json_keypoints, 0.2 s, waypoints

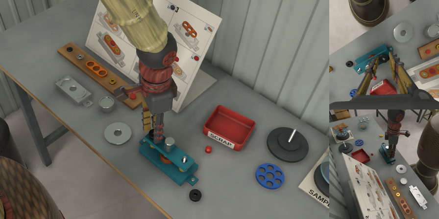R 491 76 88, 1 0 -100, 21 98 0, 34. Camera 176 -401 867, 37 52 -77, 84 -54 4
{"arm": {"points": [489.6, 75.7, 207.9, 485.0, 49.5, 87.9, 496.1, 102.1, 88.0]}}

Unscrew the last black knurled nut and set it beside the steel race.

{"arm": {"points": [488.9, 76.2, 207.4, 471.6, 55.7, 87.4, 507.6, 95.7, 87.4]}}
